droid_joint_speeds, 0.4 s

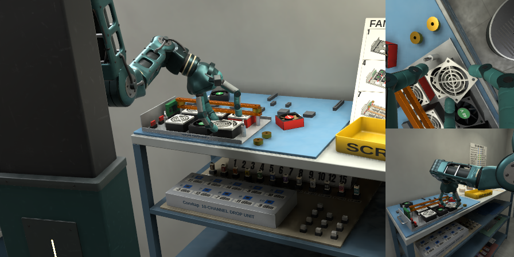R joints 1 3 97 -56 -82 -107, 432 -142 945, 8 -31 -95, -25 91 -32, 71, tips 0 -47 152, 37 21 153, -37 21 153. Torso joints 834. Base. Camera -895 -581 1444, 87 34 -35, 33 -94 -11

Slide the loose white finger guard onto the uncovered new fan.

[0.00, 0.00, 0.02, 0.00, -0.01, -0.02, 0.62, 0.000, 0.000, 0.000, 0.000, 0.000, 0.000, 0.000, 0.000, 0.000, 0.000, 0.000, 0.000, 0.000]
